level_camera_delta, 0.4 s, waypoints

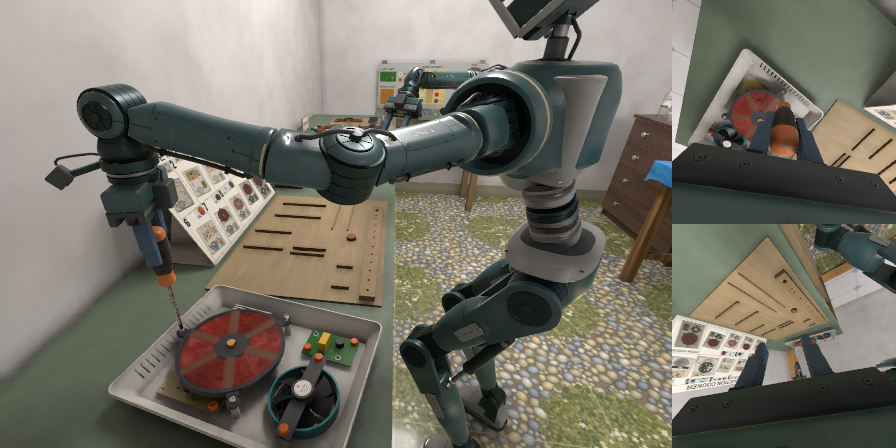R 176 253 1090, -41 70 -59, 83 1 -56, 46. L -279 282 444, 0 100 0, -12 0 99, 29. Base. Camera 1275, 0 47 88, 100 1 0

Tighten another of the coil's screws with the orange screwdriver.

R500500500 L499494500500501500487
